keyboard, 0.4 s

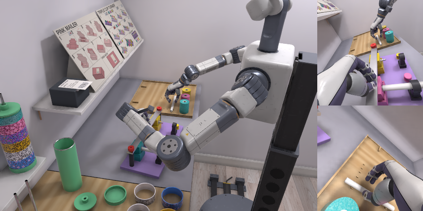R 100 800 1448, 0 100 0, -98 0 18, 24, tips 15 27 125, 24 66 125, 6 66 125, -10 40 66, -22 39 60. L -49 737 1074, 34 93 17, -1 18 -98, 3, tips 16 -38 124, 24 -56 126, 6 -56 125, -10 -41 66, -21 -39 59. Base. Camera 861, 1 50 87, 100 -1 0

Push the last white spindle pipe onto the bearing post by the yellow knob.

R> f30 s1 L> z15 middle 0 -1 0
